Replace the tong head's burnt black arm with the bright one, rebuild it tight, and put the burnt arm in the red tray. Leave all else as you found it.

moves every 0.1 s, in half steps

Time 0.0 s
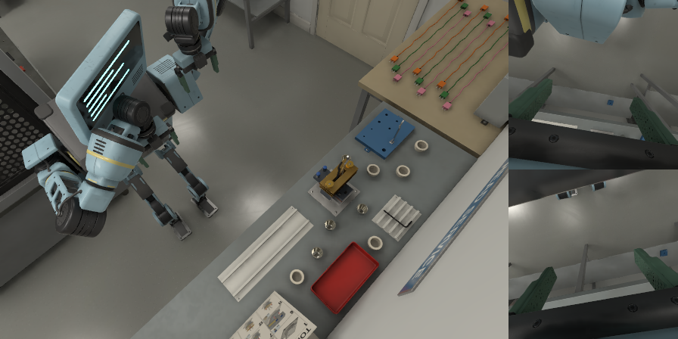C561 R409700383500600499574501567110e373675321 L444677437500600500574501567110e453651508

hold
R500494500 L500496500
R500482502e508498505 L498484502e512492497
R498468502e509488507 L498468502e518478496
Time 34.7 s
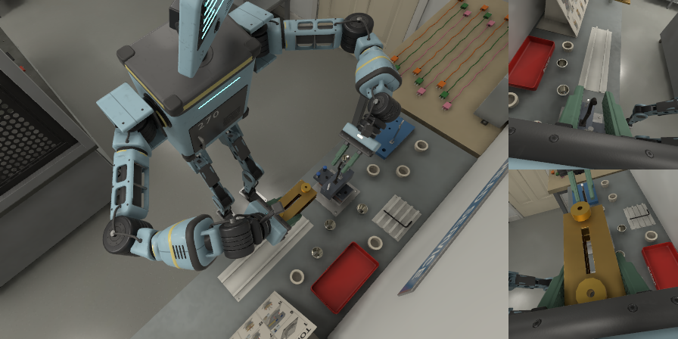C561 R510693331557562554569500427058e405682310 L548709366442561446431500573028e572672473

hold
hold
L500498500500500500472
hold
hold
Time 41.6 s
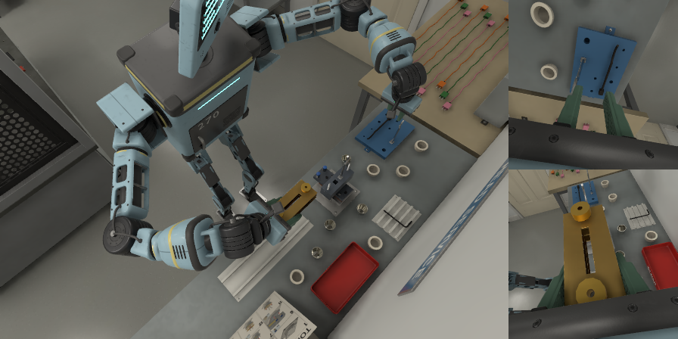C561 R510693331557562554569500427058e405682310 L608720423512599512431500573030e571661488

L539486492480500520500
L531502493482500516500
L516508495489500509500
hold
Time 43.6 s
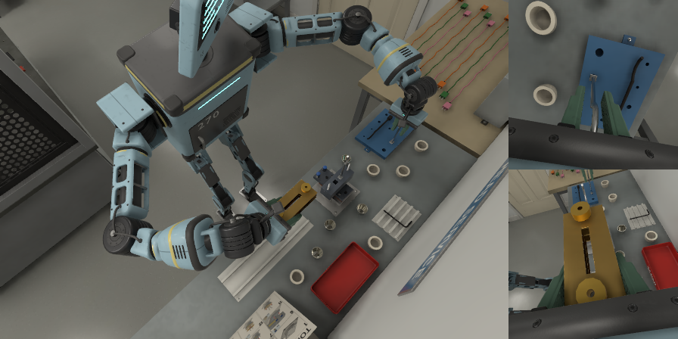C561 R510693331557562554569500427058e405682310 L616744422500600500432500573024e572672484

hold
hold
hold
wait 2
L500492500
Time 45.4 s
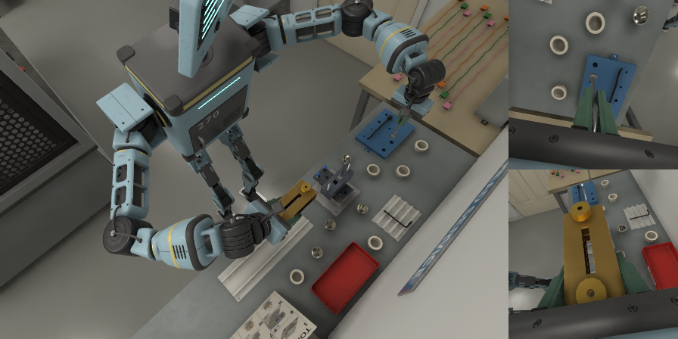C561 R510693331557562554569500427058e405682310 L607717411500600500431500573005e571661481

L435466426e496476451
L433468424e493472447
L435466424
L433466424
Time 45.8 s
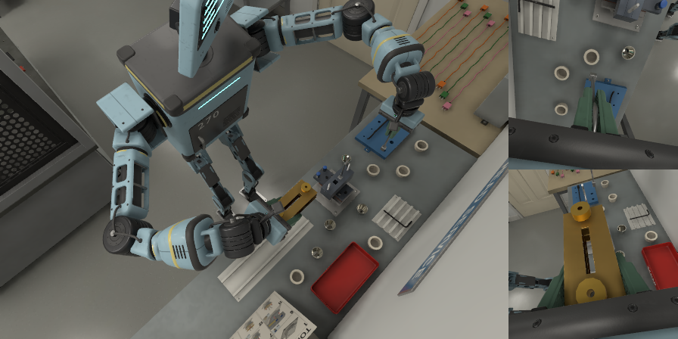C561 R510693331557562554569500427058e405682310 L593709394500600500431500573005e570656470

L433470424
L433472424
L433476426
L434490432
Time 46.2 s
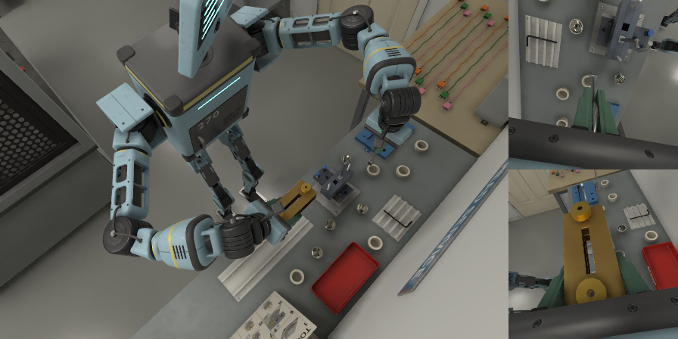C561 R510693331557562554569500427058e405682310 L578704377500600500431500573005e566653456

L435504438
L435516444e479496448
L436520448
L439522460500500500500
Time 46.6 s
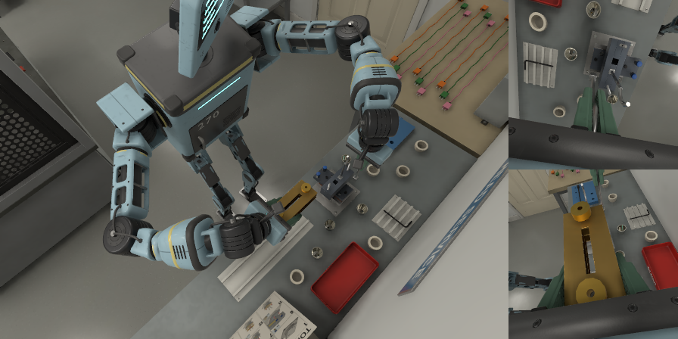C561 R510693331557562554569500427058e405682310 L564708365500600500431500573005e561652444

L442524477
L450524501
L460524520
L469520527
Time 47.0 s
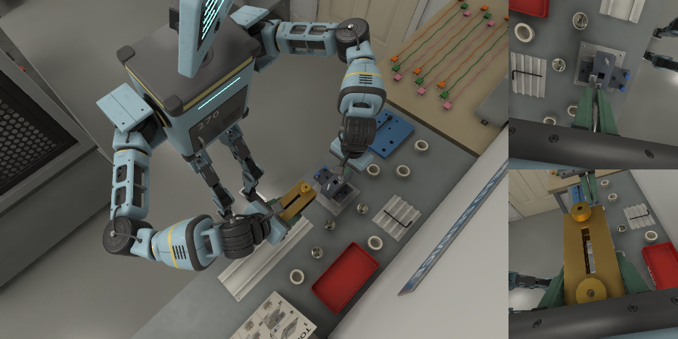C561 R510693331557562554569500427058e405682310 L553713366500600500431500573005e561654443

L476516526
L487510515
R498498500 L495504506
hold
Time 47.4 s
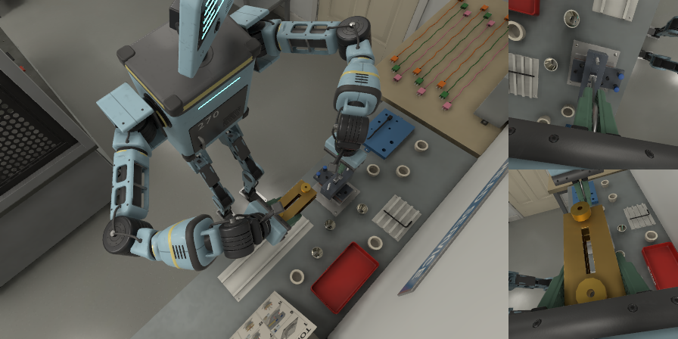C561 R510693331557562554569500427058e405682310 L551715369500600500431500573005e562654445

hold
hold
L502500502
L502504504
L502508504
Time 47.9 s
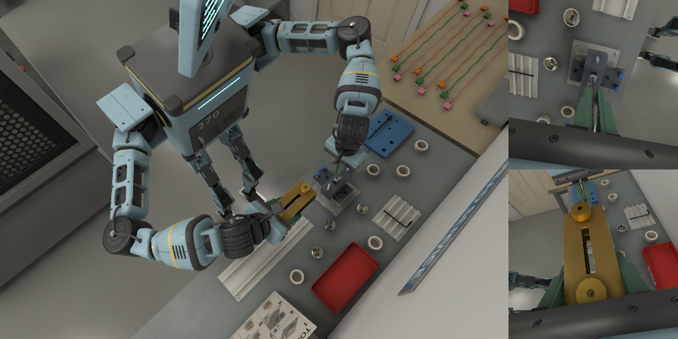C561 R510693331557562554569500427058e405682310 L551715369500600500431500573005e563654446

L500508502
L500508500
L500508500
L500510500
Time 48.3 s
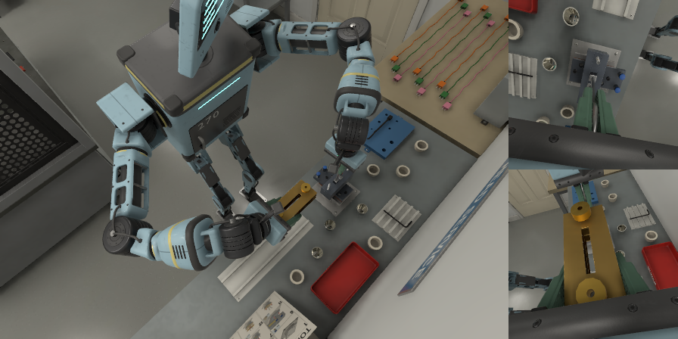C561 R510693331557562554569500427058e405682310 L551717369500600500431500573005e563655446

L500510500
L500510500
L498508500
L500508500
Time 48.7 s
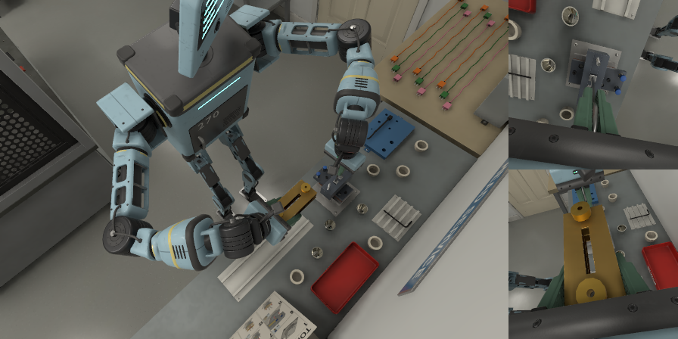C561 R510693331557562554569500427058e405682310 L551720369500600500431500573005e563656446

L500510502
L500510502
L500508500
L500504500
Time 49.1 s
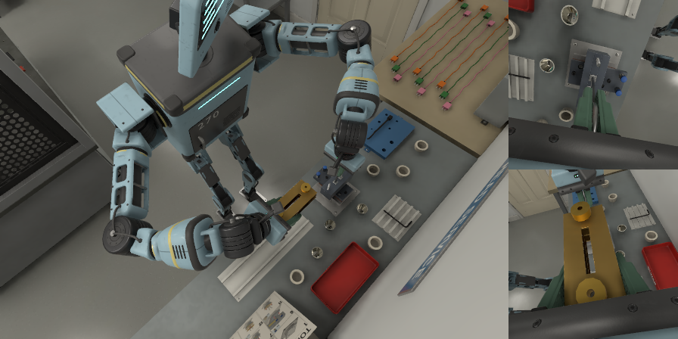C561 R510693331557562554569500427058e405682310 L551721369500600500431500573005e563657446

hold
hold
L500500500
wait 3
L500500500500500500516
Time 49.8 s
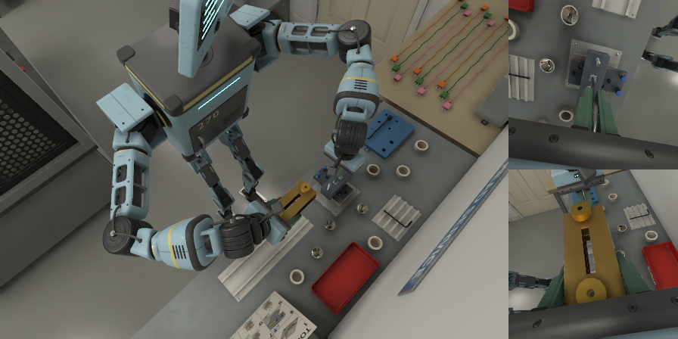C561 R510693331557562554569500427058e405682310 L551721369500600500431500573005e563657445

hold
hold
hold
L500492500
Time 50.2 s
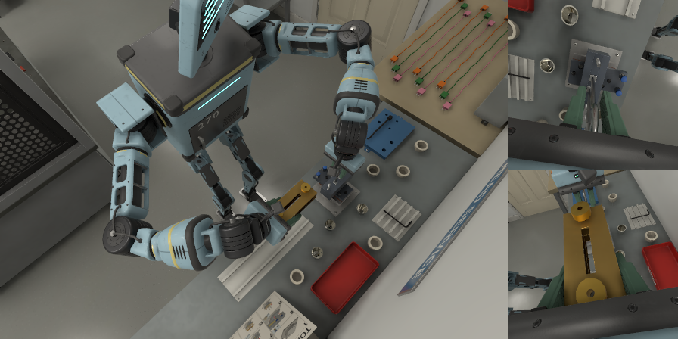C561 R510693331557562554569500427058e405682310 L551721369500600500431500573021e563657445

L500476500
R504498504 L498456500
R517498516 L498438502
R531498529 L500426502
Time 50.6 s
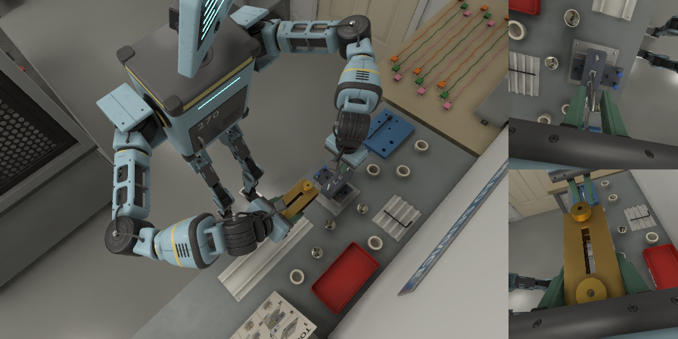C561 R513693333557562554569500427058e406682310 L551710369500600500431500573021e563654446

R544496542 L506424505
R552498551 L513438513498500504503
R555496553 L531472531489500513500
R557498553 L548502547480500522504
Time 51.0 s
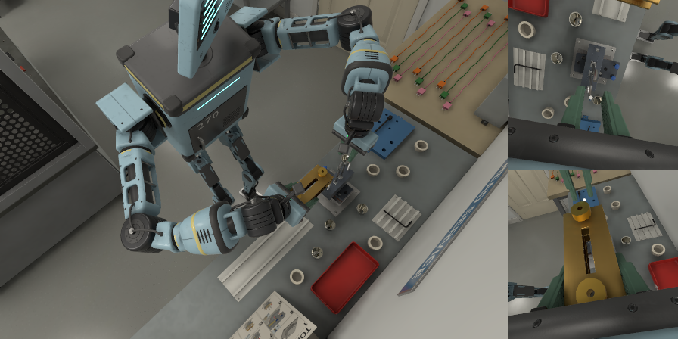C561 R524693344557562554569500427058e417681312 L556700374493600494431500573028e564650452

R559498556 L561520556476500524500e537536598
R557498555 L563522558476500524503
R555496553 L561522560478500526500
R553498553 L557524557478500524500
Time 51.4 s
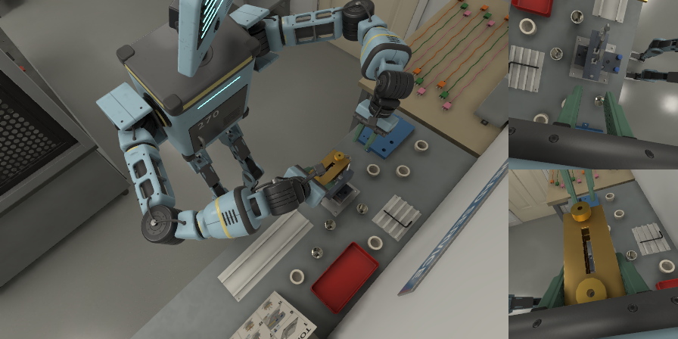C561 R537694356557562554569501427058e430680316 L570705387475594477431499573031e571659473

R555496553 L556520551478500522500
R555496553 L546514542482500518503
R556500551 L531510529489500513500
R548506547 L517506516493500507500
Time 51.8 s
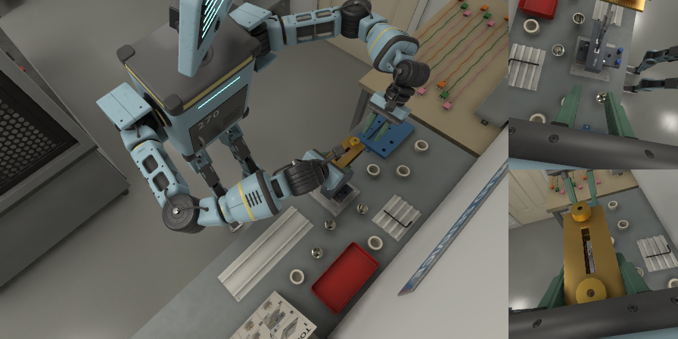C561 R549694368557562554569500427058e442679322 L578708395464587466431500573034e572667485

R533520533
R518530518 L500500502
R505530507
R500526500
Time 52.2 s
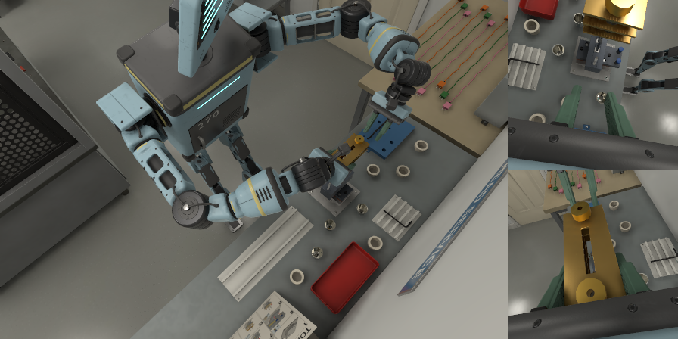C561 R553700371557562554569500427058e447681326 L579708395463586465431500573034e572667486

R498520500
R498514500e496504496
Re496498496
hold
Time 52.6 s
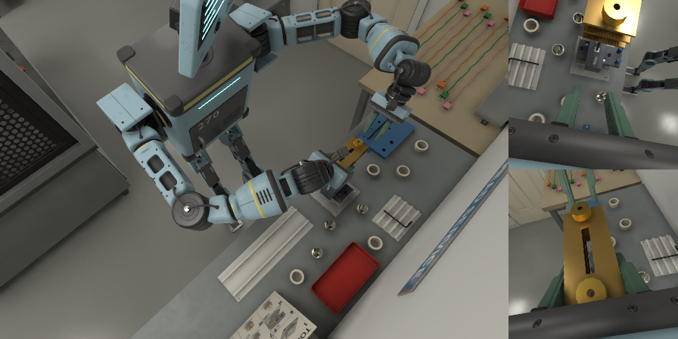C561 R553703371557562554569500427058e447683326 L579709395463586466431500573034e572668486

R498496500
hold
hold
hold
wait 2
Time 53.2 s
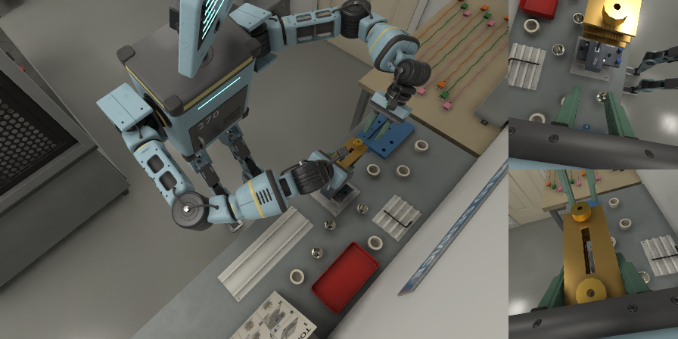C561 R553703371557562554569500427058e447683326 L579708395463586466431500573034e572668486

R498516500
R498538500
R500556500
R500558500
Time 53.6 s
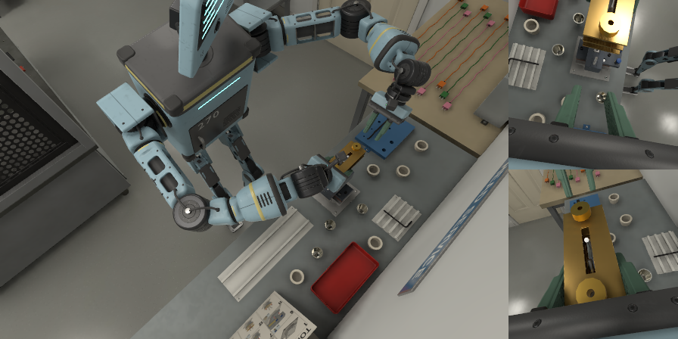C561 R553711371557562554569500427058e446687326 L579709395463586466431500573034e572668486

R500560502
R500554500
R500540500
R498526500
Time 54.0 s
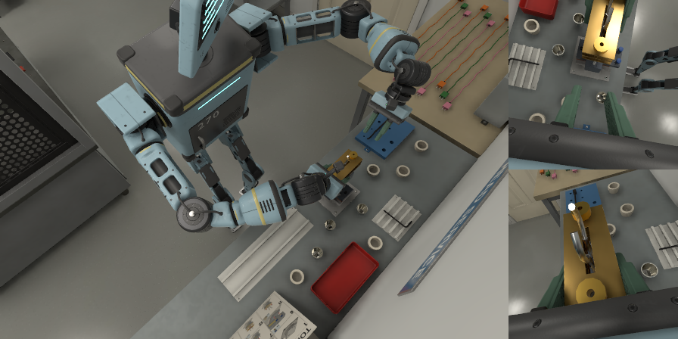C561 R553723371557562554569500427058e445694327 L579708395463586466431500573034e572668486

R498518502
R498516500
R498508500
hold
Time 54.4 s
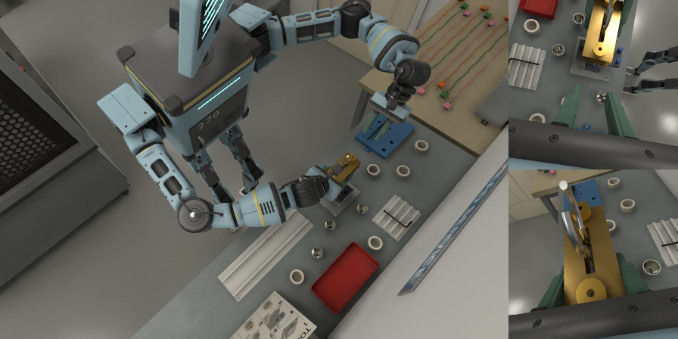C561 R553727371557562554569500427058e445696327 L579708395463586466431500573034e572668486

R500498500
hold
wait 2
R498498500
R498502500
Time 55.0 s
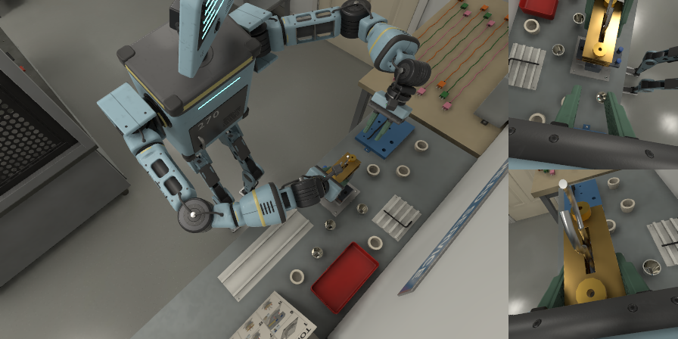C561 R553727371557562554569500427058e445696327 L579708395463586466431500573034e572668486

R500506500
R500508500
R498508500
R498508500
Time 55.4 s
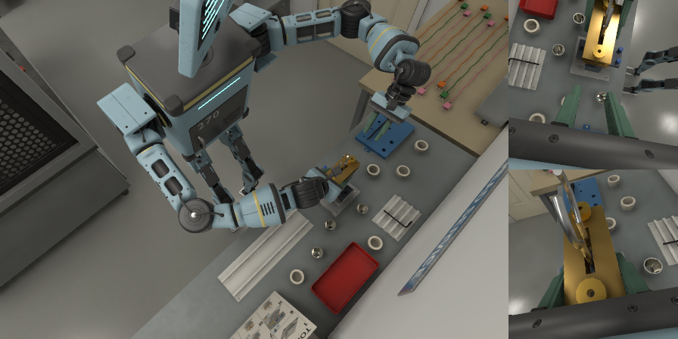C561 R553729371557562554569500427058e445697328 L579708395463586466431500573034e572668486

R500508500
R500508500
R500508500
R500508500
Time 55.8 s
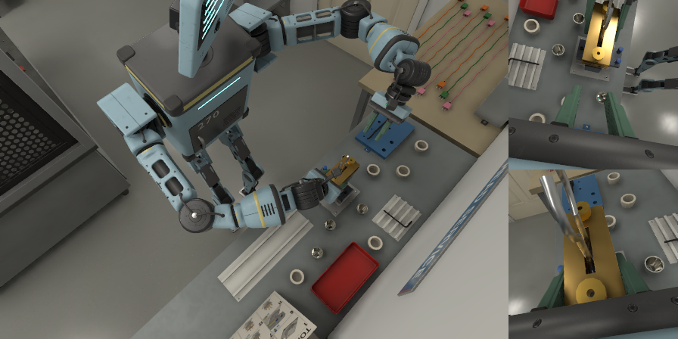C561 R553732371557562554569500427058e445698328 L579708395463586466431500573034e572668486

R498508500
R498508500
R500508500
R500508500
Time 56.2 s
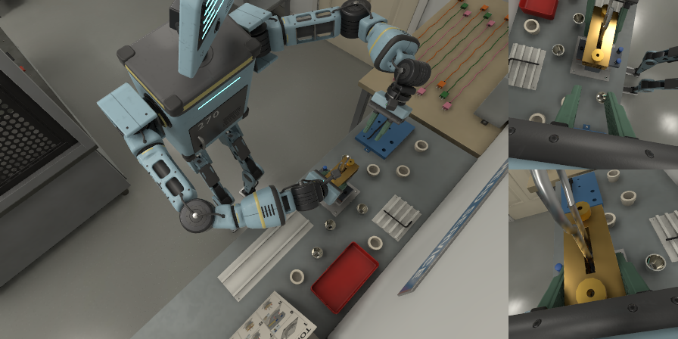C561 R553734371557562554569500427058e445700329 L579708395463586466431500573034e572668486

R498506500
R498506500
R500508500
R500508500
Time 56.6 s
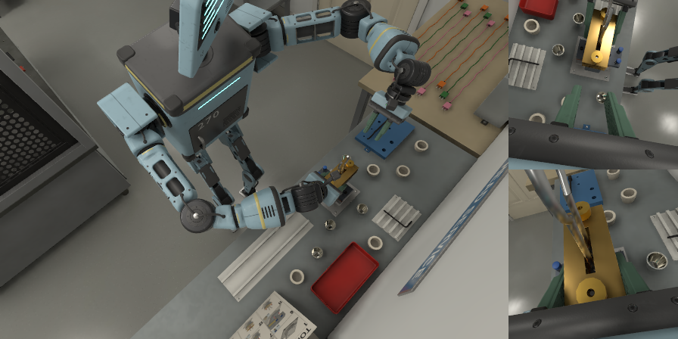C561 R553736371557562554569500427058e445701329 L579708395463586466431500573034e572668486

R500508500
R498506500
R498508502
hold
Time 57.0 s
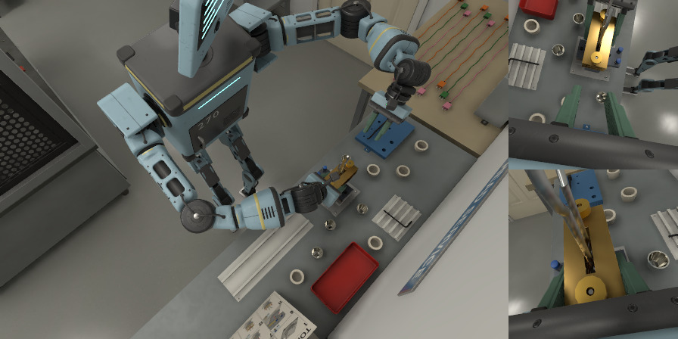C561 R553738371558561554568500427058e445702330 L579708395463586465431500573034e572667486

hold
R500498500
hold
hold
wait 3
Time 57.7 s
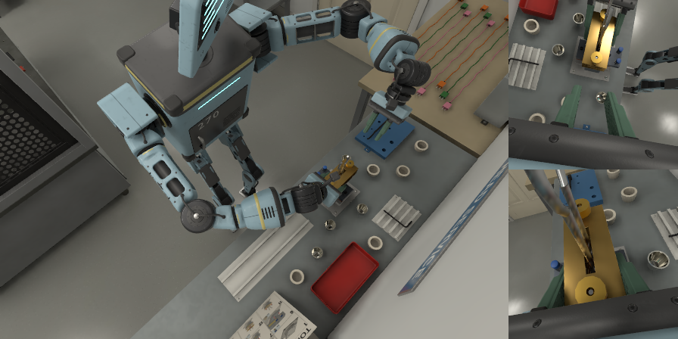C561 R553738371557561554569500427058e445702329 L579708395463586466431500573034e572668486

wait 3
R500500500500500500514
R500500500500500500512 L500500500
hold
hold
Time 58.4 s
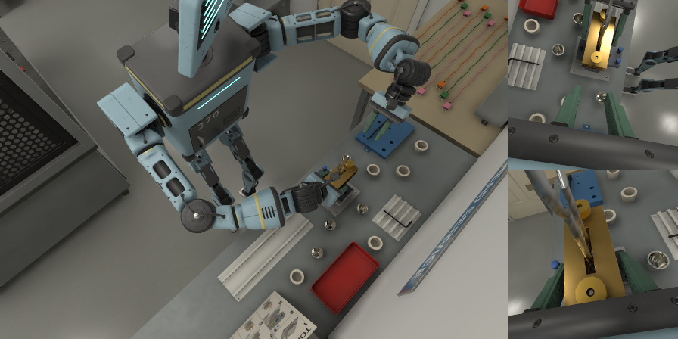C561 R553737371558561554569500427070e445702330 L579708395463586465431500573034e572668486

R496498498498500504500
R491488491491500509500
R487476487485500515500
R483468484480500520500
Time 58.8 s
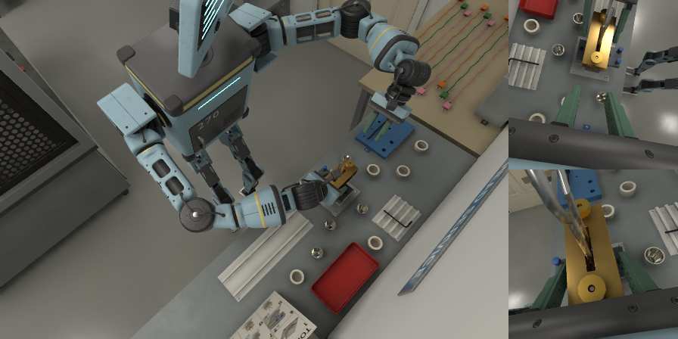C561 R551735370553568550569500427070e446697328 L579708395463586466431500573034e572668486

R482464482480500522500 L494504495
R480460480480500522500 L482514482
R482464482482500520500 L467526467
R485470487484500517500 L454536456
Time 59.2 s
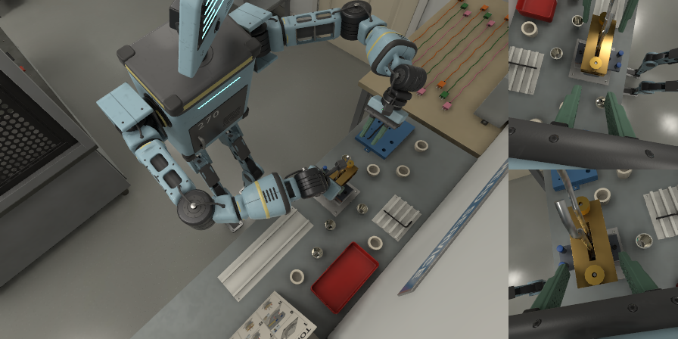C561 R547728366543581540568500427070e449684327 L576711392463586465431500573034e572669484

R489478489489500513500 L448540451
R495488493 L450542453
R498500498498500502482 L461542462
R500510502 L476542476
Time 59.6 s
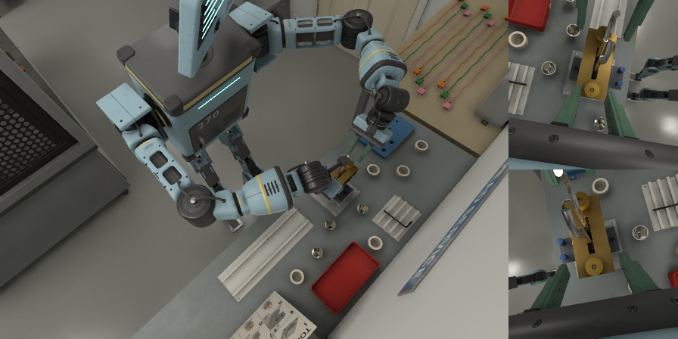C561 R545725364537587534568500427066e450680328 L564721382463586466431500573034e572672477

R500514502500498500468 L489540489
R500516502 L496538498e500510496
R508512503500500500489 L506530503500500500493e500506500
R522506506 L523514508e500504504
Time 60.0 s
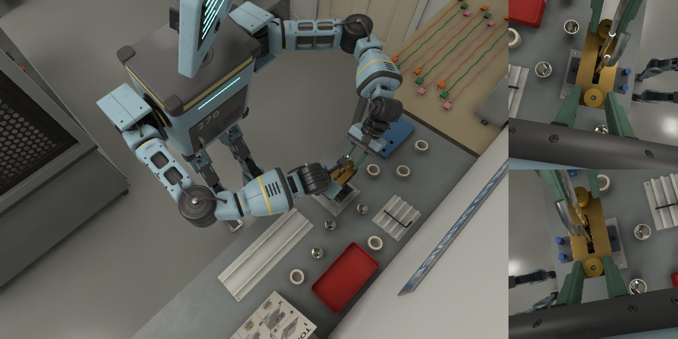C561 R546727365536587534569500427027e451681329 L563729380463586466431500573034e572675475

R525500512 L527502515
R508500517 L512500521
R483500508 L487500511
R458500480 L459500482
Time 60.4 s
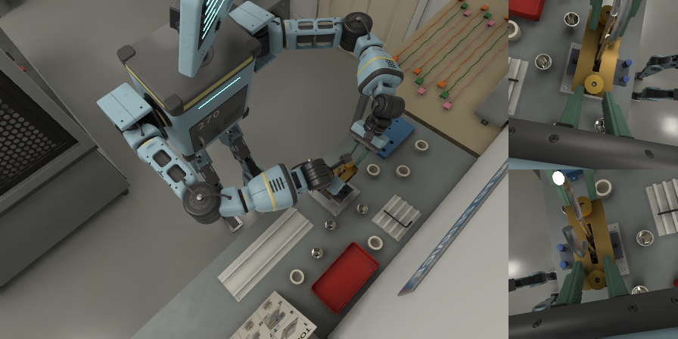C561 R548728367537587534569500427028e452681330 L566729384463586465431500572027e572675479

R451500463 L453498460
R475500466 L473498461
R511500487 L510498483
R544500520 L544500520
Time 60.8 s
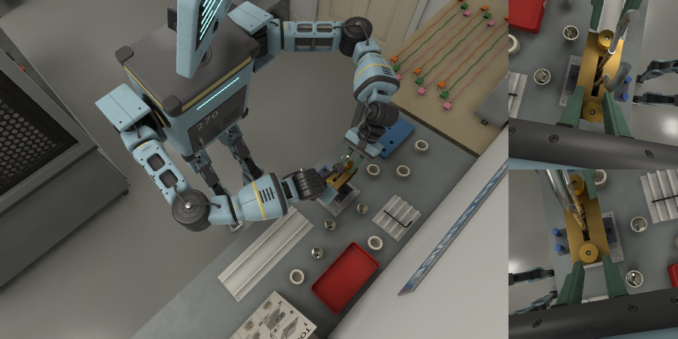C561 R543727361536587535569500427028e448681327 L560729377463587466432500573028e572675472

R547502540 L549502541
R523502534 L531502539
R489502513 L491502515
R458500478 L456500480e501492490
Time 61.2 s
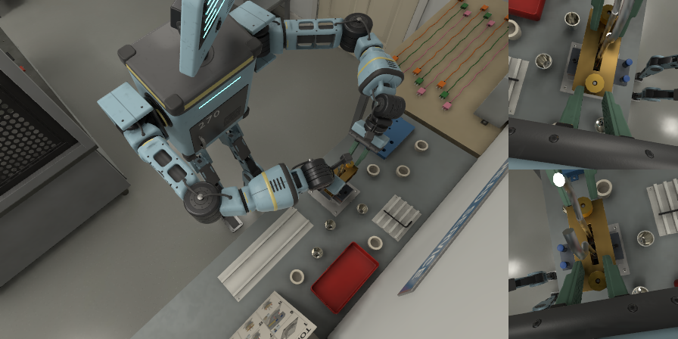C561 R548728368536587534569500427028e452681330 L565730384463586465431500573027e572676479

R451500461 L453498460e499492466
R475500468 L473498463
R511498487 L509498485
R542502520 L544502520
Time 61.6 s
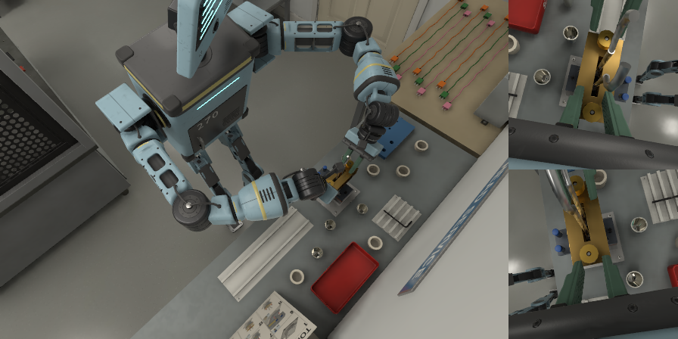C561 R543728361536587535569500428028e448682327 L560729377463587466432500573028e572675472

R547502538 L550502541
R525502534 L529502537
R489502515 L491502515
R456500480 L456498480
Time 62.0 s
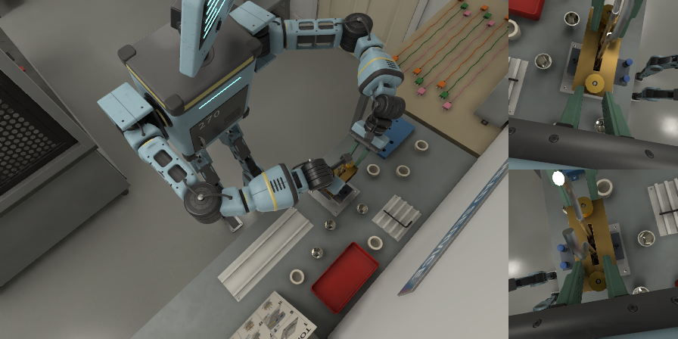C561 R548728368536587534569500427028e452682330 L565730384463586466431500573027e572675479

R450500459 L453496460
R475500466 L473498463
R511498487 L511498485
R542500520 L545500518e501496512
